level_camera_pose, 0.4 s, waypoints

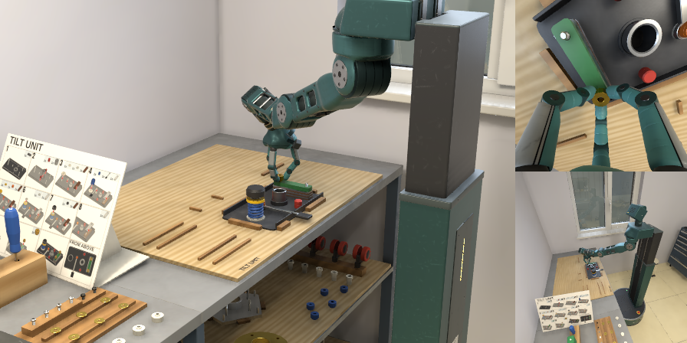R 65 779 2227, 0 100 0, -100 0 -3, 18, tips 0 -17 152, 15 8 152, -15 9 152. Base. Camera 1629, 0 33 95, 100 0 0
R516695807500600500400500497018t500500500i500500500m500500500 B500500500

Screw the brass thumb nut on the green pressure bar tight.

R516694807500600499400500504000t500515492i482489488m518489489
